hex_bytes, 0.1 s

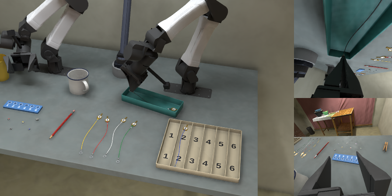R -480 805 1244, 11 33 -94, -99 1 -12, 75. L -36 883 1237, -53 82 20, -38 -2 -92, 2. Camera 1731, 1 60 80, 100 -2 0

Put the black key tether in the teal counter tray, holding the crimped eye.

8008008008008008000008297F585A808808808FFF
